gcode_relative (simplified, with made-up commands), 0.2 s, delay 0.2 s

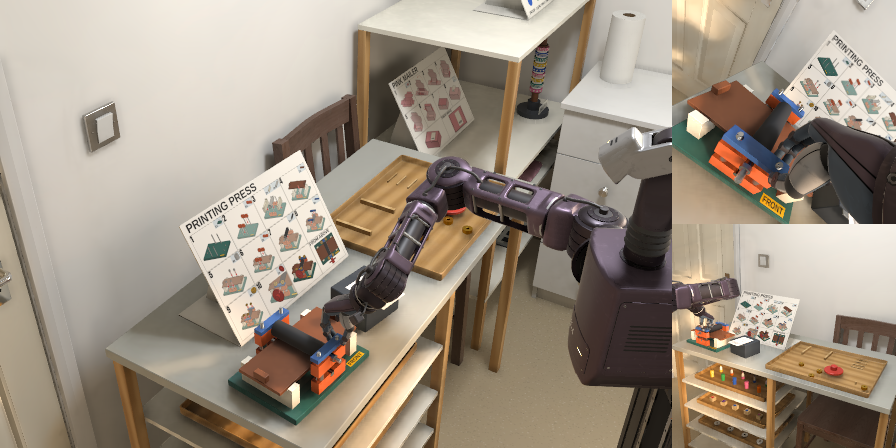R 538 -174 110, 3 5 -100, 82 -57 -1, 15, tips 13 25 104, 20 53 106, 5 53 105, -9 36 47, -18 35 43. Base. Camera 476 992 1153, 5 -83 -55, -100 -6 0

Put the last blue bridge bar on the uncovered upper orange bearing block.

G91 G1 X-0.9 Y-0.1 Z-4.4 A0.1 B0.0 C-0.5 S0.3
